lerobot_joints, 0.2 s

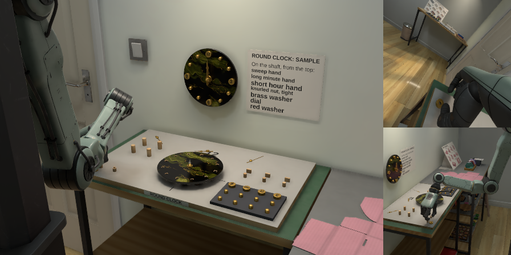R joints -3 8 96 34 -84 -59, 552 147 903, 2 3 -100, 44 90 3, 18, tips 22 30 129, 23 83 130, 8 52 89, -13 49 79. Torso joints 768. Base. Camera -572 -467 1517, 90 22 -38, 23 -97 -2
{"j1.pos": -2.8, "j2.pos": 7.8, "j3.pos": 95.7, "j4.pos": 33.5, "j5.pos": -83.6, "j6.pos": -59.2, "grip.pos": 16, "thumb_x.pos": 21.9, "thumb_y.pos": 30.2, "thumb_z.pos": 128.9, "index_x.pos": 22.7, "index_y.pos": 82.6, "index_z.pos": 130.2, "middle_x.pos": 8.3, "middle_y.pos": 52.3, "middle_z.pos": 89.3, "ring_x.pos": -13.3, "ring_y.pos": 48.5, "ring_z.pos": 79.5, "t1.pos": 768.4, "forward.pos": 0.0, "left.pos": 0.0, "turn_left.pos": 0.0}

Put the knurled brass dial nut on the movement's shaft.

{"j1.pos": -2.8, "j2.pos": 7.7, "j3.pos": 95.0, "j4.pos": 33.6, "j5.pos": -82.9, "j6.pos": -59.7, "grip.pos": 16, "thumb_x.pos": 21.9, "thumb_y.pos": 30.1, "thumb_z.pos": 128.5, "index_x.pos": 22.5, "index_y.pos": 82.2, "index_z.pos": 129.9, "middle_x.pos": 8.3, "middle_y.pos": 52.3, "middle_z.pos": 88.8, "ring_x.pos": -13.3, "ring_y.pos": 48.5, "ring_z.pos": 79.4, "t1.pos": 768.4, "forward.pos": 0.0, "left.pos": 0.0, "turn_left.pos": 0.0}
